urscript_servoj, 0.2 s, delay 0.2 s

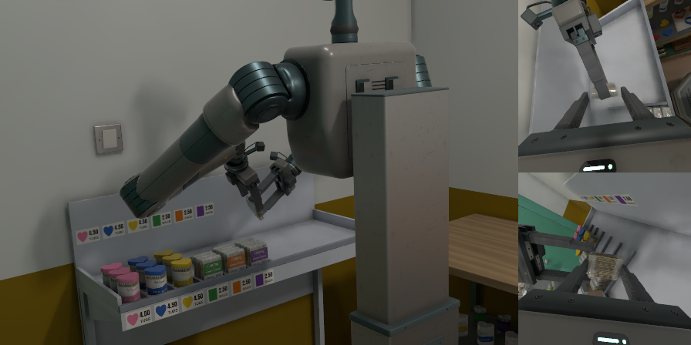R joints 72 45 -104 92 -37 36 -19, 586 -92 154, -3 84 -55, 37 -50 -78, 74. L joints 51 24 -69 116 -139 72 -14, 572 -65 183, 37 -50 -79, -91 -3 -41, 78. Torso joints 921. Base. Camera -991 999 630, 80 -56 -19, -58 -81 -5
servoj([1.2615, 0.7901, -1.8106, 1.6030, -0.6458, 0.6235, -0.3309]) # right
rq_move(107) # right
servoj([0.8815, 0.4111, -1.2037, 2.0173, -2.4311, 1.2620, -0.2519]) # left
rq_move(100) # left
set_torso([0.921])
set_base([0.000, 0.000, 0.0000])

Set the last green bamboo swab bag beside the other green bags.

rq_move(112) # right
servoj([0.8719, 0.3949, -1.2123, 1.9824, -2.4446, 1.2411, -0.2642]) # left
rq_move(128) # left
